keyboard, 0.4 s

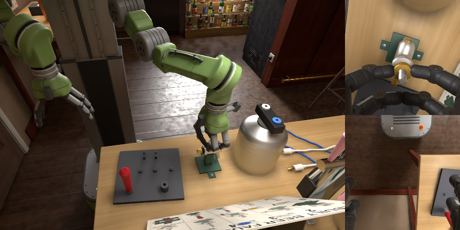R -331 447 490, 0 100 0, 98 0 20, 126, tips 18 -74 147, 18 74 147, -18 74 147, -18 -74 147. L 118 521 442, 0 100 0, 44 0 -90, 17, tips 19 16 131, 18 -17 131, -18 -6 127, -18 6 127. Base. Camera 644, 0 67 74, 100 0 0

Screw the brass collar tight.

R> d1 L> w1 e4 x16 thumb 0 0 1 index 0 0 1 middle 0 -1 1 ring 0 -1 0
